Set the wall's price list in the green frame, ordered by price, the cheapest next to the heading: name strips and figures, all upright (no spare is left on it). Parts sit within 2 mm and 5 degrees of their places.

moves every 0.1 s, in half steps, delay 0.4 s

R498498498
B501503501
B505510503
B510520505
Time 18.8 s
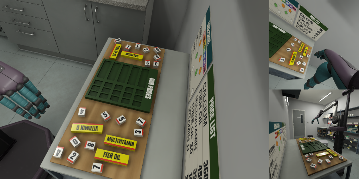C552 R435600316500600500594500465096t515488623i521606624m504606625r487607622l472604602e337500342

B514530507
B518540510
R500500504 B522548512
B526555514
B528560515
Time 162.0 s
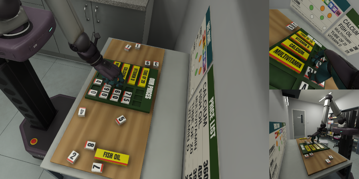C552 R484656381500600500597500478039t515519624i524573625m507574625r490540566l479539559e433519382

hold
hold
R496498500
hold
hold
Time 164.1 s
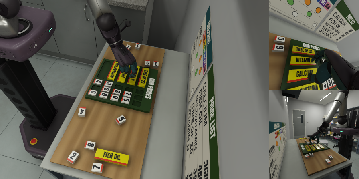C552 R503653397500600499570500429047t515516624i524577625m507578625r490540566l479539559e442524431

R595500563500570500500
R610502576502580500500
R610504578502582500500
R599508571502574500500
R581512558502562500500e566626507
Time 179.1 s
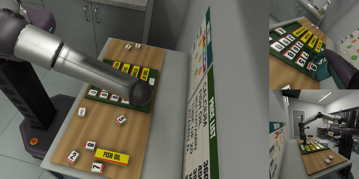C552 R512657357500600500522500598021t515529624i523565625m506565625r490543556l478542551e432566337

hold
hold
hold
hold
Rt501509498i500496499m500496499
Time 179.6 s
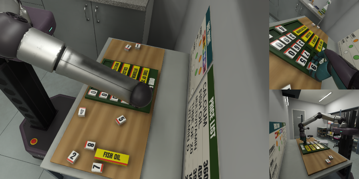C552 R512660357500600500521500598021t515529624i523565625m506565625r490543556l478542551e432568337

Rt501500500i500499500m500499500
Rt500498500i500502500m500502500
Rt500497500i500504500m500503500
Ri500503500
hold
Rt500498500m500501500r500499502l500499501
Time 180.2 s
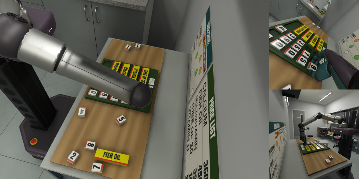C552 R512660357500600500521500598024t515527624i524566625m506566625r490543556l478542551e432568337

Rm500501500r500498506l501498505
R498494502m500501500r500499504l501497505
R498488502m500501500r500497504l500499504
R498478502r500498504l500500503
R498470502l500500503
R496468498500504500500t500491500i500509500m500508500l501500502
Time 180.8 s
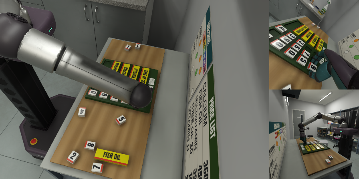C552 R512660357500600500521500598029t515525624i524569625m506569625r490542558l478541552e432568337

R491472490500512500500r500501502
R479478475500526500500t500493500i500507500l501500501
R464486458500544500500
R449492443500560498500
R439496431500572498500l500499501
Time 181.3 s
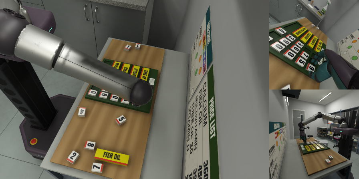C552 R512656357500600500522500598033t515523624i524571625m506571625r490539564l478540558e431565337

R438502429500574498500
R441508435500568500500
R453514448500556500500
R466518462500540500500
R479518479500524500500
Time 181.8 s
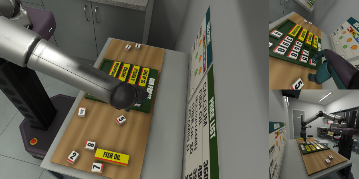C552 R504654347500600500555500584047t515516624i524578625m506578625r490540566l479539559e415556332

R489512489
hold
R498500500498502500500
R498498502
hold
